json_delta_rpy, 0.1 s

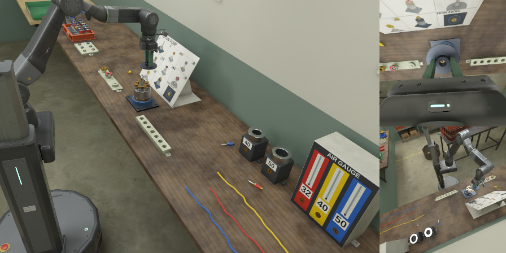R 228 -623 224, 0 0 -100, -98 -21 0, 36. Base. Camera -1232 -276 911, 75 -31 -58, -33 -94 8

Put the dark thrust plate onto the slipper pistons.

{"arm": {"position": {"x": -5.8, "y": 10.6, "z": -5.4}, "grip": 0.00}}
